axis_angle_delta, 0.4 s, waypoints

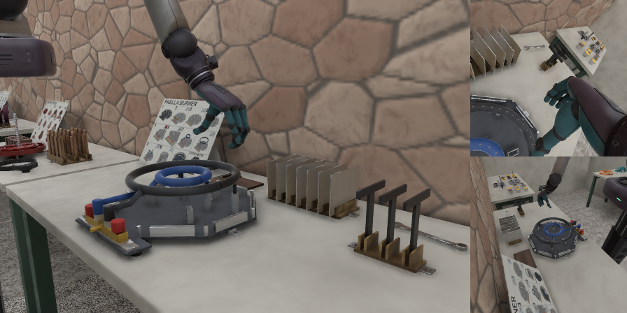R 494 -252 1039, 0 6 -100, 64 -77 -5, 88, tips 15 -36 106, 21 67 125, 4 67 125, -12 68 122, -28 94 107. Base. Camera 157 -1024 1189, 41 89 -22, 91 -42 -2

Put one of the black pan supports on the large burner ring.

position: 0.1 0.1 0.1; gripper: 9.6; thumb: 0.3 2.2 1.7; index: 0.3 3.8 -0.1; middle: 0.2 3.3 0.2; ring: 0.2 -2.9 -4.4; little: 0.7 -5.6 -2.1
base: 0.0 0.0 0.0
